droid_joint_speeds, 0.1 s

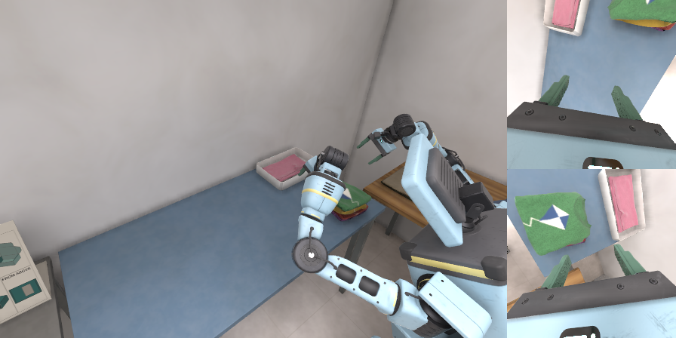R joints 136 37 -61 93 81 -101 -35, 600 -191 285, 49 15 -86, 87 -6 49, 80. L joints 134 35 -58 94 78 -103 -32, 601 182 283, 51 -14 -85, -86 -10 -50, 80. Torso joints 277. Base. Camera 82 843 911, 65 -49 -57, -59 -81 2

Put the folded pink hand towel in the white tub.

[0.02, 0.01, 0.02, 0.07, 0.02, -0.03, 0.05, 0.27, 0.01, 0.03, 0.02, 0.07, 0.02, -0.02, 0.04, 0.27, 0.000, 0.010, -0.002, 0.00]
